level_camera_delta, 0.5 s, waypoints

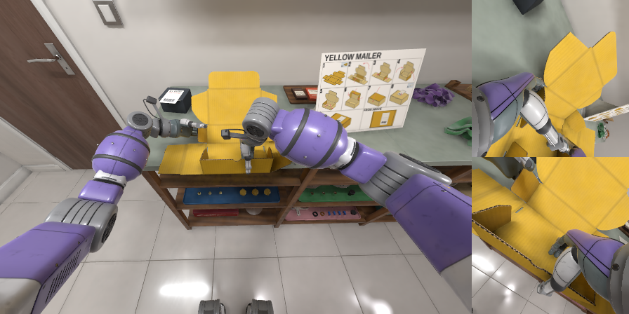R 35 430 337, 1 96 -28, -8 28 96, 68, tips 15 2 124, 20 84 125, 4 86 124, -12 83 122. L -102 379 464, 100 4 -6, -2 -67 -74, 96, tips 15 18 120, 21 -112 121, 4 -113 122, -13 -113 118. Base. Head 0 50. Camera 1317, 0 77 64, 100 0 0

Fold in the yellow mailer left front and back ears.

R501510497496500499499t500503500i500504500m500501500r500500500 L501499456533499499500t500500500i500499500m500500500r500500500
